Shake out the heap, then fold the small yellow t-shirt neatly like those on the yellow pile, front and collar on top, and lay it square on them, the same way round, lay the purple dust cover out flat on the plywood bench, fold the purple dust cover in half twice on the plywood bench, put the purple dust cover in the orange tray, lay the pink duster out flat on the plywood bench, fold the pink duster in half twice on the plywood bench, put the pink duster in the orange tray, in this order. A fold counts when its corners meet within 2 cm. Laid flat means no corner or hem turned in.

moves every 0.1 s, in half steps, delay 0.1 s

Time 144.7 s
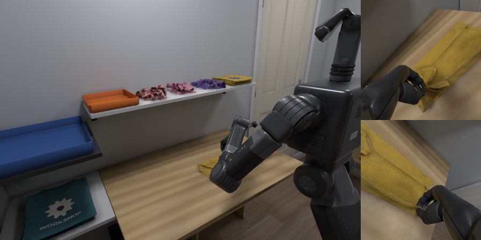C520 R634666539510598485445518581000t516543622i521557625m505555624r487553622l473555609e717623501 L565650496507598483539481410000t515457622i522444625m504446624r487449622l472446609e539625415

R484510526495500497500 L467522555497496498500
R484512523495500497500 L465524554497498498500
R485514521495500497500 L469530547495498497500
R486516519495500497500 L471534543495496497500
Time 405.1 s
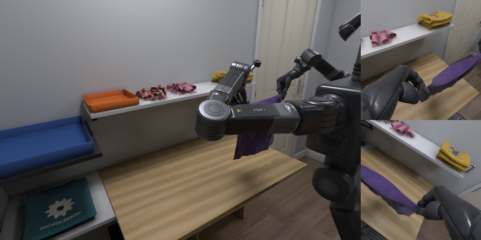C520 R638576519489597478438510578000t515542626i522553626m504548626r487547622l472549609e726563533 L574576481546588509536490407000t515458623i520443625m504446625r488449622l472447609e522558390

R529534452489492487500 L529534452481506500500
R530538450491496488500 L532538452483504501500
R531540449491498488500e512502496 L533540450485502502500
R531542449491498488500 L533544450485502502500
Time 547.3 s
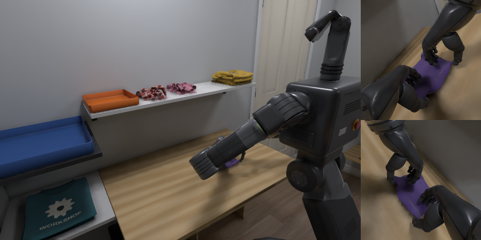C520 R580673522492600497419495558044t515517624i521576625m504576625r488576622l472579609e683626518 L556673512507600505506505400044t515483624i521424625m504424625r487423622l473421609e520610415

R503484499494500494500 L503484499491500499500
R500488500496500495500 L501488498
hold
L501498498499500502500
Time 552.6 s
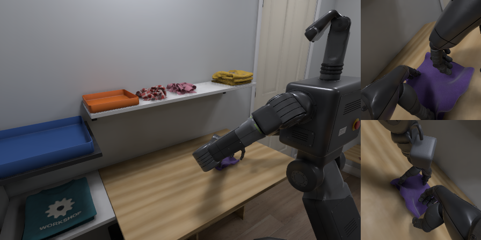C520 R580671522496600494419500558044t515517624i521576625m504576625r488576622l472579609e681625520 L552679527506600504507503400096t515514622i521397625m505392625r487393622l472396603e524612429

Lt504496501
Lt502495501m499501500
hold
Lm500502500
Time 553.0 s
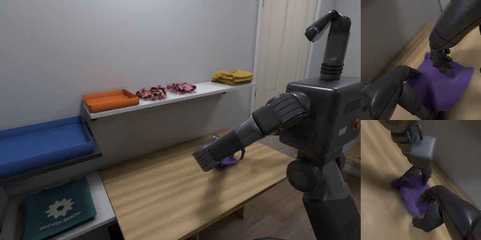C520 R580671522496600494419500558044t515517624i521576625m504576625r488576622l472579609e681625520 L552679527506600504507503400096t517511622i521397625m504392625r487393622l472398603e524612429

Lt500497501
hold
R500498500497500498500 Lt499497501m500502501
R496498502494500494500
R492498505493500489500
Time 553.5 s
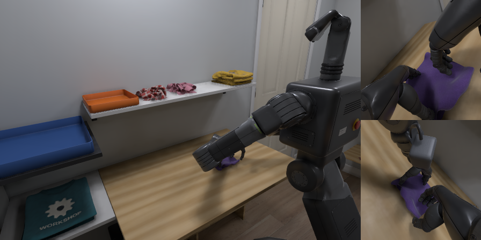C520 R580671522497600493419502558044t515517624i521576625m504576625r488576622l472579609e681624520 L552679527506600504507503400096t516511622i521397625m504393625r487393622l472398603e524612429

R489498507491500488500
R488498509489500487500 Lt499497500
R487498513489500487500e464482518
R487500513491500488500 Lm500502500
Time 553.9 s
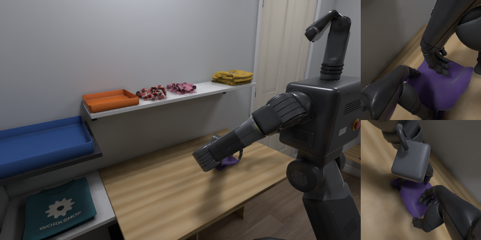C520 R578671524506599486420513558044t515517624i521576625m504576625r488576622l472579609e675623522 L552679527506600504507503400096t516510622i521397625m504394625r487393622l472398603e524612429

R490506517493500489500 Lt498497501
R492514514
R495518511
R500512504
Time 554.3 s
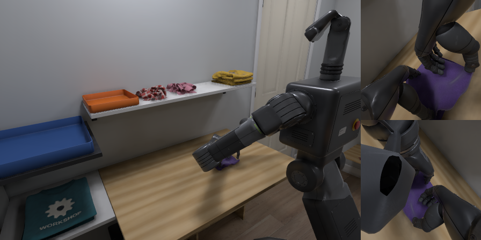C520 R576673527513598482421521557044t515517624i521576625m504576625r488576622l472579609e669620524 L552679527507600504507503400096t516510623i521397625m504394625r487393622l472398603e524612429

hold
R501498498
Lt498498500
hold
R501502498
R501506498 Lt499497501m500501501
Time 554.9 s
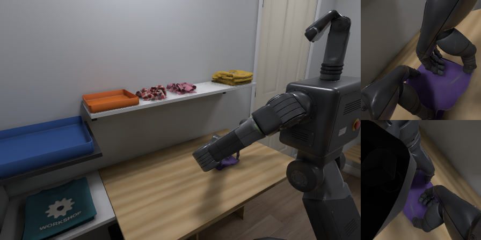C520 R576674527512598482421520557044t515517624i521576625m504576625r488576622l472579609e669620524 L552679527507600504507503400096t515510623i521397625m504394625r487393622l472398603e524612429

R501510498
R503512499
R503510499 Lt498497500
R502506501 Lt498498500
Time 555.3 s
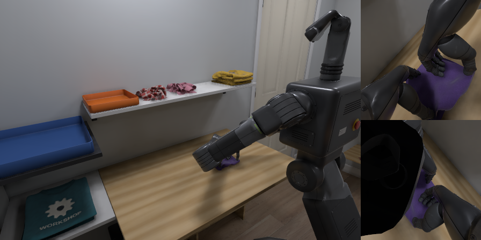C520 R576676527512598482421520557044t515517624i521576625m504576625r488576622l472579609e669621523 L552679527507600504507503400096t515510623i521396625m504394626r487393622l472398603e524612429

R500504500
Lt499497501m501501500
R501502498
R503502499
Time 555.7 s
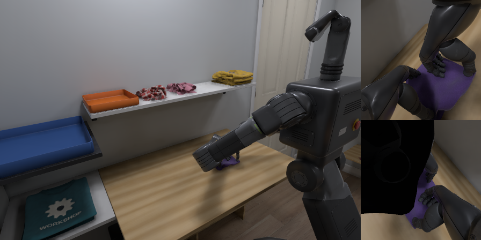C520 R576677527512598482421520557044t515517624i521576625m504576625r488576622l472579609e669621523 L552679527506600504507503400096t515510623i521396625m504394626r487393622l472398603e524612429

Lt499497500
Rm500502501 Lt499498500
Lm500501499
Rr500501500
hold
hold
Lm499500500
Rm500502501 Lm499500501
hold
Ri500500501m500503501 Lm500500501
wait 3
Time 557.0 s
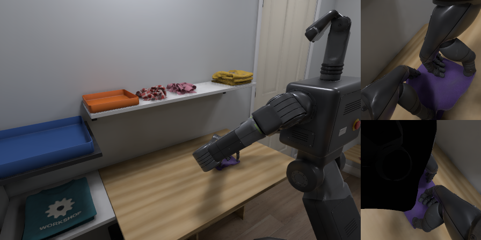C520 R576677527512598483421520557044t515517624i521576626m504576625r488577622l472579609e669621523 L552679527506600504507503400096t515509622i521396625m504394626r487393622l472398603e524612429

hold
Ri500500499
Lm500499500
Rm499503501
Ri500501500
hold
R502502501
Rm500504501
hold
hold
Ri501500500
Rm501504501
Lm500500499
Ri499500500 Lt500498500
hold
Rm500505501
hold
Lm500501501
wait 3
Ri501500501
Rm499505502
hold
hold
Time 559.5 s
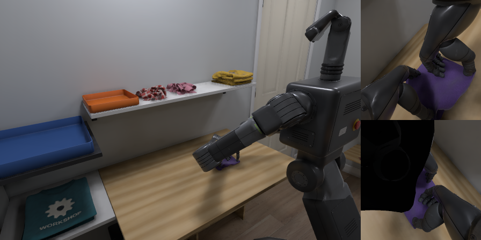C520 R576677527512598483421520557044t515517624i521576626m504576625r488577622l472579609e669621523 L552679527506600504507503400096t515509622i521396625m504394625r487393622l472398603e524612429

Rm500505501
hold
Ri500500499
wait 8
R503504499498500503500
R504504500497500505500
R504502500496500507500 L500502500500502500500
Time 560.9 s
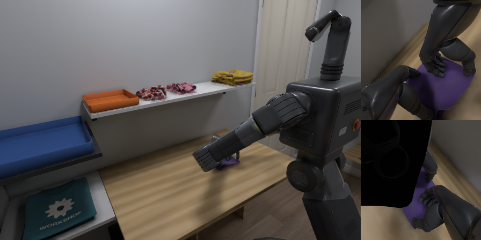C520 R576678527510598482420519557044t515517624i521576625m504576625r488577622l472579609e669622522 L552679527506600504507503400096t516509622i521396625m504394625r487393622l472398603e524612429

R504504500496500510500 L503502499500504500500
R504504500496502510500 L503504499500506500500
R504504500498502508500 L505504499502508501500
R504504500496500507500 L505502499502508501500
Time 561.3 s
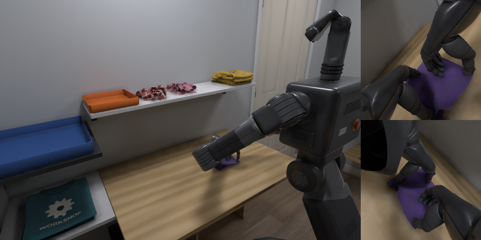C520 R576678527504598480420515557044t515517624i521576625m504577625r488577622l472579609e673622522 L552679527507600503504503400096t516509622i521396625m504394625r487393622l472398603e523612430

R503504502495500509500 L505502499500508500500
Rr500499500 L503504499
R503502499499500502500 Lm501501500
hold
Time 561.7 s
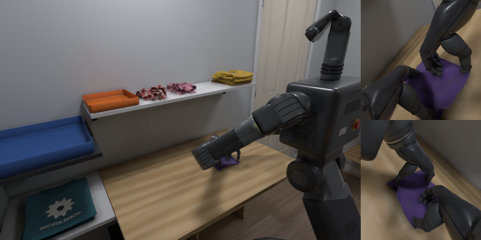C520 R576678527500598479419512557044t515517624i521576625m504577625r488577622l472579609e675623522 L553679527507600503499503400096t515509622i521396625m504394625r487393622l472398603e523611430

R503504499
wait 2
L500496500499500497500m501500501
Rr500501500 L500494500500502496500t499490504i500502501m500503501r500503500l500503501
L498488499499502495500t500484503i500508501m500509500r500508500l500507504
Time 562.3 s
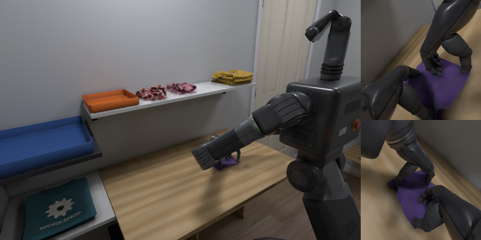C520 R576678527500598479419512557044t515517624i521576625m504577625r488576622l472579609e675623522 L553679527507600503500503400096t515508622i521396625m504394625r487393622l472398603e523610430

L498482496497502493500t500484501i500511500m499511499r500511500l500511505
Rm501504501 L498476492494502494500t500491499i500511499m500510499r500511500l500511503
Rr499500500 L501474487494502494500t500495499i500509499m500511500r500511500l500510502
L502476485493500496500t500497500i500511500m500512500r500511500l500506501
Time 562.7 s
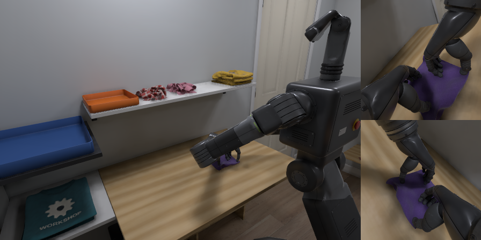C520 R576678527500598479419512557044t515517624i521576625m504577625r488577622l472579609e675623522 L552676526511599500498501400070t515492625i521408625m504405625r487404622l473409609e521608430

L502482482492498498500t500495500i500506500m500512500r500511500l500505500
Rm500504502 L503486483492498498500t500496500i500506500m500505500r500504500
L504488482491496499500t500501500i500501500r500505500
L504490482491496499500t500495500i500504500m500501500
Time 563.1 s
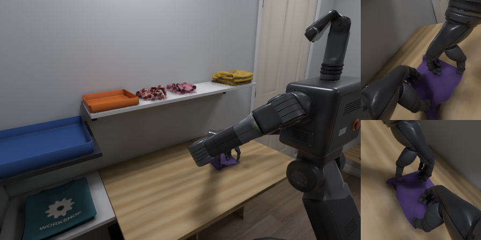C520 R576678527500598479419512557044t515517624i521576625m505577625r487577621l472579609e675623522 L553672523514599496499496400055t515488624i521418625m504419625r487417622l473418609e519606429

Rm499504501 L504492482491496499500t500499500i500502500m500502500r500502500
L504494482491496499500t500496500i500502500m500501500r500501500
Rr500501500 L506494483491496499500t500490499i500506500m500504500
L507494485491496499500t500501500i501500500m500501500
